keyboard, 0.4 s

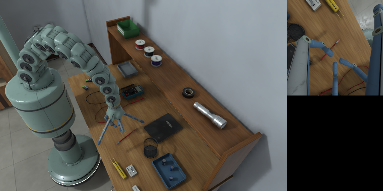R -147 986 668, 3 100 -5, -51 6 86, 23, tips 0 -18 165, 138 -45 166, 10 14 165, -10 14 165, -138 -45 166. Camera 1861, 0 72 69, 100 0 0

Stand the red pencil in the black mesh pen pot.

> a2 f73 s13
